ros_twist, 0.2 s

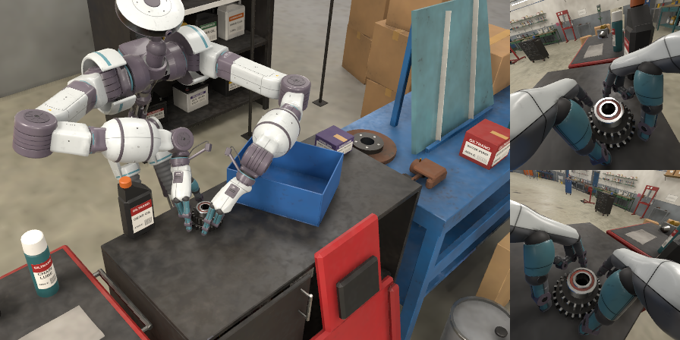R 628 -228 24, 25 18 -95, 55 -83 -1, 74, tips 21 -6 153, 22 122 155, 9 54 93. L 693 -193 25, -30 -11 -95, -35 94 0, 75, tips 21 6 153, 21 -122 155, 9 -55 93. Camera 1730 -1017 1217, -58 56 -60, 68 74 3

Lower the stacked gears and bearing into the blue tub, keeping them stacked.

right_twist: {linear: {x: 0.001, y: 0.007, z: -0.007}, angular: {x: 0.02, y: -0.05, z: 0.00}}
right_gripper: {position: 0.075}
right_thumb: {thumb_x: 0.000, thumb_y: 0.000, thumb_z: 0.000}
right_index: {index_x: 0.000, index_y: 0.000, index_z: 0.000}
right_middle: {middle_x: 0.000, middle_y: 0.000, middle_z: 0.000}
left_twist: {linear: {x: -0.008, y: 0.003, z: -0.007}, angular: {x: -0.03, y: 0.06, z: 0.00}}
left_gripper: {position: 0.075}
left_thumb: {thumb_x: 0.000, thumb_y: 0.000, thumb_z: 0.000}
left_index: {index_x: 0.000, index_y: 0.000, index_z: 0.000}
left_middle: {middle_x: 0.000, middle_y: 0.000, middle_z: 0.000}
